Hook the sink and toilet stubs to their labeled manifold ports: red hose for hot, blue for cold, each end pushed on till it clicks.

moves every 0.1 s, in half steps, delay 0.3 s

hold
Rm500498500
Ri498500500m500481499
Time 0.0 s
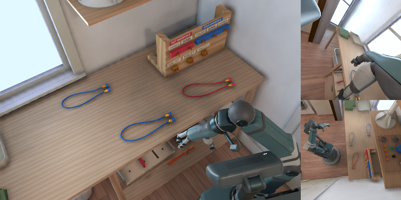C553 R529721362500600500401500516096t515488623i521606624m504606625e614737353

Ri496500500m500456485
Ri495500500m501445462
Rm502460457
Ri498500500m502483470
hold
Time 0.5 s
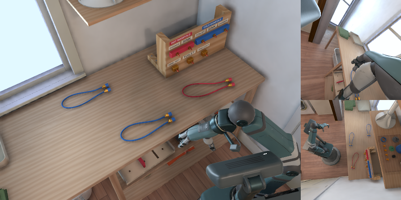C553 R529721362500600500401500516080t515488623i517606624m504560609e614737353

Rm500499494
Rm500500495
R500496500
R500490500e500490500
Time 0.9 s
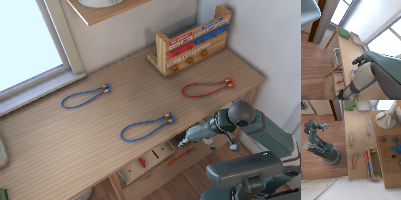C553 R529721362500600500401500516072t515488623i516605624m506544579e614737353

R500480500e503478499
R500468500e503466499
R500460500e500460500
R500452500e495456502
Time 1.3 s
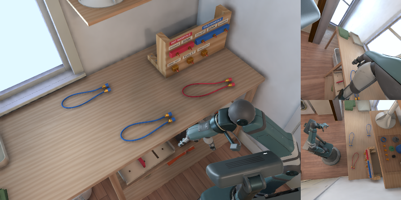C553 R529718362500600500401500516072t515488623i516605624m506544575e614735353

R500446500e490456502
R500452500e495456502
R500456500e498458499
R502458501e500458500
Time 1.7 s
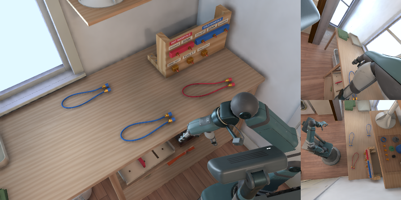C553 R529708362500600500401500516072t515488623i516605624m506544575e612726353

R500460500e503460499
R500460500e503458499
R500458500e500458500
R500460500e503458499
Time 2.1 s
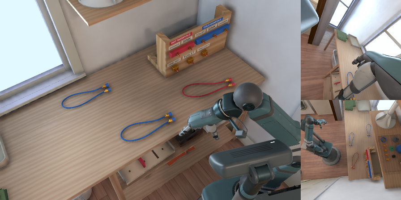C553 R529700363500600500401500516072t515488623i516605624m506544575e612719353

R500460500e503458499
R500458500e500458500
R500458500e500458500
R500456500e497458501
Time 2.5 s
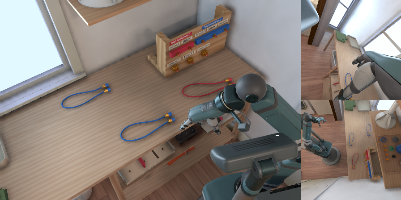C553 R529690362500600500401500516072t515488623i516605624m506544575e613707353

R502458501e500458500
R500458500e500458500
R500460500e503458499
R500460500e502458501
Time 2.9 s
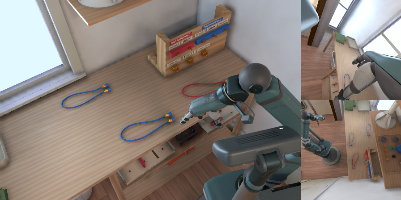C553 R529681362500600500401500516072t515488623i516605624m506544574e612700353

R500458500e500458500
R500462500e504460500
R500472500e513462498
R502484501e510476498
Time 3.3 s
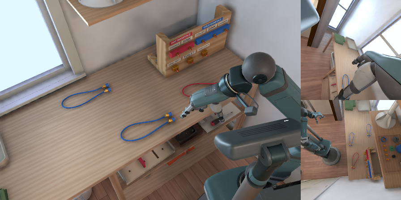C553 R529671362500600500401500516072t515488623i516605624m506544575e612689353

hold
R500498500
hold
hold
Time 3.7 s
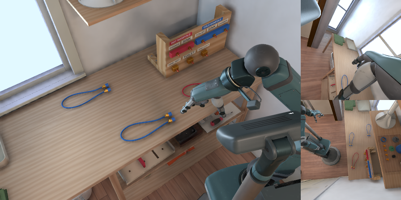C553 R529667363500600500401500516072t515488623i516605624m506544574e614684352

hold
B504500505
B514500517
B528501534
B540502549
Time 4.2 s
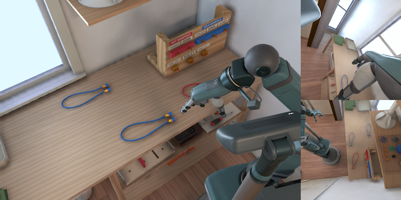C553 R529667362500600500401500516072t515488623i516605624m506544574e614684353

R498500504 B549503559
B554503565
B556503567
B554503564
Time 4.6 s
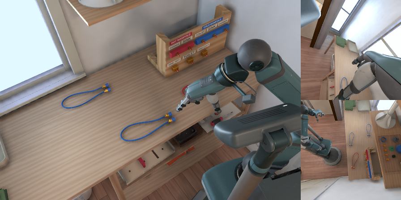C553 R523667367500600500400500505072t515488623i516605624m506544574e608684370

B548503558
B539502547
B527501531
B513501514
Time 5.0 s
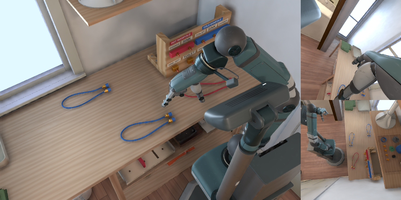C553 R514667374500600500401500487072t515488623i516605624m506544574e598684388

hold
hold
hold
R498500504
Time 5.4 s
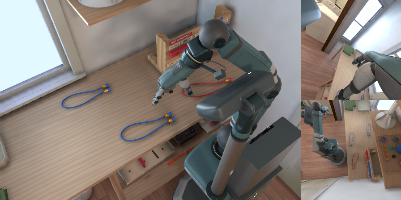C553 R507667377500600500403500477072t515488623i516605624m506544574e590684400

hold
hold
R488498501t500508502i500493502 B500500500
R478498504500504500500t500512501i500489501
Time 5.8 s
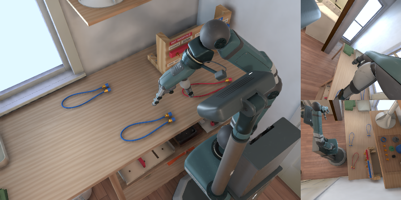C553 R508667376500600500403500477072t515488623i516605624m506544574e590684400

R466504514501508498500t500512501i500487501
R462510530501514498500t500511500i500488500
R458524555500522496500t500511500i500488500
R457536577501530494500t500511500i500488500
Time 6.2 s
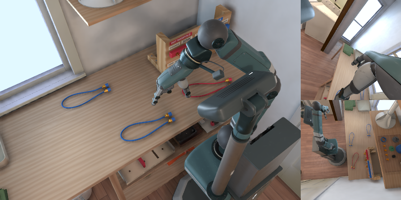C553 R505667377500600500402500478061t515495625i516598626m506544574e588683399

R460540590501532494500t500511500i500489500
R467544598503532495500t500510500i500488500
R472548601503530495500t500509500i500488500
R476548601501530494500t500509500i500489500
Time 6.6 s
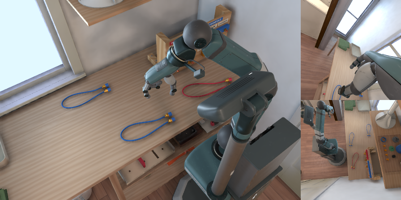C553 R496672387504600500400504494039t515509625i516582626m506544574e585683397

R480550602501530494500t500510500i500495500
R484552603501528494500t500501499i500497499
R492554602500526496500t501510498i501487497m500500498
R496558602502524496500t500503499i500497499m500500499
